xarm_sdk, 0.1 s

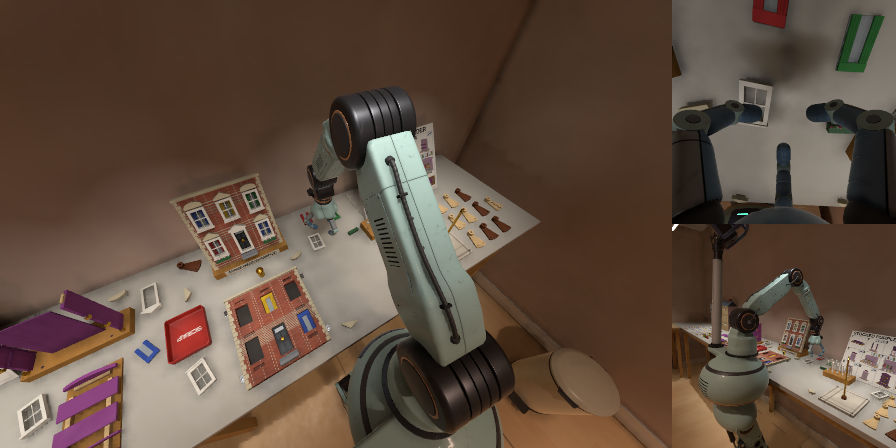R 524 -52 68, 0 0 -100, -38 -92 0, 54, tips 0 -35 136, 31 18 137, -31 17 137. Base. Camera 34 173 745, 55 -31 -78, -49 -87 0
arm.set_servo_cartesian([523.8, -51.7, 68.0, 179.9, -0.2, -22.6])
arm.set_gripper_position(326)
arm.move_thumb(0.0, -34.9, 136.4)
arm.move_index(30.6, 17.7, 136.5)
arm.move_middle(-31.0, 17.3, 136.6)
base.move(0.0, 0.0, 0.0)

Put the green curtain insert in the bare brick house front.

arm.set_servo_cartesian([557.3, -81.6, 61.8, 179.9, -0.2, -3.0])
arm.set_gripper_position(325)
arm.move_thumb(0.0, -34.7, 136.5)
arm.move_index(30.2, 17.5, 136.8)
arm.move_middle(-30.6, 17.0, 136.0)
base.move(-0.1, 0.2, 0.0)
